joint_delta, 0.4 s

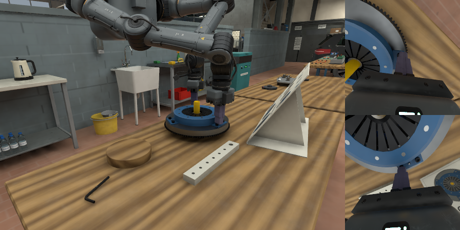R joints 62 -4 -54 31 -80 -46 129, 577 -27 939, 0 0 -100, 29 96 0, 0. L joints 95 14 -131 109 -51 -8 -155, 370 89 938, 0 0 -100, -42 91 0, 0. Torso joints 558. Base. Camera 941 -670 1218, -65 68 -33, 73 68 -2

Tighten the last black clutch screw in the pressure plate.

R505496498488505504483500 L500504502503498499513500 B500500500
